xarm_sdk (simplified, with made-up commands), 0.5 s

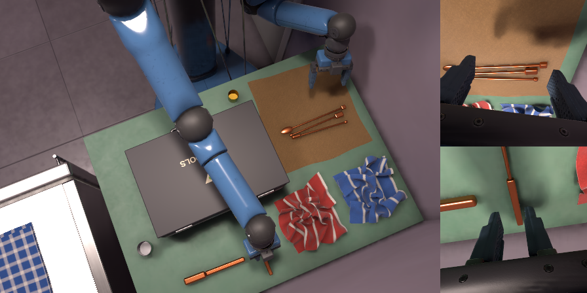R 754 -102 64, 31 0 -95, -2 100 0, 30. L 337 298 97, 34 -10 -94, 28 96 0, 94. Base. Camera 674 -210 1339, -21 8 -97, 37 93 0
right.set_servo_cartesian([754.4, -102.1, 63.6, -179.8, 18.1, -178.9])
right.set_gripper_position(271)
left.set_servo_cartesian([337.2, 298.3, 97.4, 179.8, 20.7, 163.7])
left.set_gripper_position(850)
base.move(0.0, 0.0, 0.0)

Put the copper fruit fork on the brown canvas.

right.set_servo_cartesian([754.2, -101.8, 59.6, -179.8, 18.1, -178.9])
left.set_servo_cartesian([336.8, 298.2, 94.4, 179.8, 20.7, 163.7])
base.move(0.3, 0.2, 0.0)
